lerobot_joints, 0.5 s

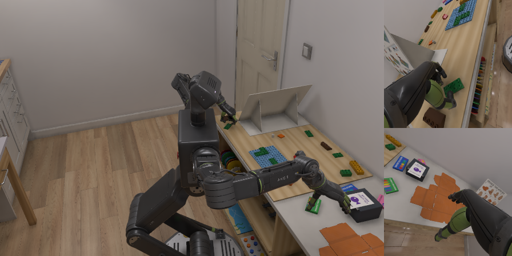R joints -2 117 9 111 100 -53 30, 445 -385 269, 0 0 -100, 100 0 0, 96, tips 15 -12 123, 21 106 124, 4 106 125, -13 107 122, -28 104 102. L joints 64 114 -98 87 148 -50 -90, 227 597 31, 0 0 -100, -85 52 0, 24, tips 17 -20 107, 17 -74 108, 6 -43 75, -10 -40 66, -21 -39 60. Torso joints 331. Base. Camera -6 -1194 1118, 0 85 -52, 100 -3 -5
{"right_j1.pos": -2.2, "right_j2.pos": 117.0, "right_j3.pos": 9.2, "right_j4.pos": 111.5, "right_j5.pos": 100.2, "right_j6.pos": -52.7, "right_j7.pos": 29.7, "right_grip.pos": 100, "right_thumb_x.pos": 15.0, "right_thumb_y.pos": -12.0, "right_thumb_z.pos": 123.1, "right_index_x.pos": 21.1, "right_index_y.pos": 105.6, "right_index_z.pos": 124.2, "right_middle_x.pos": 4.0, "right_middle_y.pos": 106.3, "right_middle_z.pos": 125.3, "right_ring_x.pos": -12.5, "right_ring_y.pos": 106.7, "right_ring_z.pos": 121.6, "right_little_x.pos": -28.1, "right_little_y.pos": 104.3, "right_little_z.pos": 102.2, "left_j1.pos": 64.1, "left_j2.pos": 113.7, "left_j3.pos": -98.3, "left_j4.pos": 87.2, "left_j5.pos": 148.2, "left_j6.pos": -49.7, "left_j7.pos": -89.5, "left_grip.pos": 25, "left_thumb_x.pos": 16.7, "left_thumb_y.pos": -20.0, "left_thumb_z.pos": 106.6, "left_index_x.pos": 16.7, "left_index_y.pos": -74.1, "left_index_z.pos": 107.6, "left_middle_x.pos": 6.4, "left_middle_y.pos": -43.5, "left_middle_z.pos": 74.5, "left_ring_x.pos": -9.7, "left_ring_y.pos": -39.9, "left_ring_z.pos": 66.5, "left_little_x.pos": -21.1, "left_little_y.pos": -38.9, "left_little_z.pos": 60.0, "t1.pos": 331.3, "forward.pos": 0.0, "left.pos": 0.0, "turn_left.pos": 0.0}

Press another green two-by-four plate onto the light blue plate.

{"right_j1.pos": -2.3, "right_j2.pos": 116.9, "right_j3.pos": 9.1, "right_j4.pos": 111.6, "right_j5.pos": 99.9, "right_j6.pos": -52.5, "right_j7.pos": 29.8, "right_grip.pos": 100, "right_thumb_x.pos": 14.9, "right_thumb_y.pos": -12.0, "right_thumb_z.pos": 123.1, "right_index_x.pos": 21.1, "right_index_y.pos": 105.6, "right_index_z.pos": 124.2, "right_middle_x.pos": 3.9, "right_middle_y.pos": 106.3, "right_middle_z.pos": 125.3, "right_ring_x.pos": -12.6, "right_ring_y.pos": 106.7, "right_ring_z.pos": 121.6, "right_little_x.pos": -28.2, "right_little_y.pos": 104.3, "right_little_z.pos": 102.2, "left_j1.pos": 71.4, "left_j2.pos": 112.0, "left_j3.pos": -106.6, "left_j4.pos": 85.3, "left_j5.pos": 146.5, "left_j6.pos": -48.4, "left_j7.pos": -91.4, "left_grip.pos": 25, "left_thumb_x.pos": 16.3, "left_thumb_y.pos": -19.5, "left_thumb_z.pos": 106.8, "left_index_x.pos": 16.5, "left_index_y.pos": -73.8, "left_index_z.pos": 107.5, "left_middle_x.pos": 6.5, "left_middle_y.pos": -43.6, "left_middle_z.pos": 74.1, "left_ring_x.pos": -9.8, "left_ring_y.pos": -40.1, "left_ring_z.pos": 65.9, "left_little_x.pos": -20.9, "left_little_y.pos": -38.9, "left_little_z.pos": 60.1, "t1.pos": 332.8, "forward.pos": 0.0, "left.pos": 0.0, "turn_left.pos": 0.0}
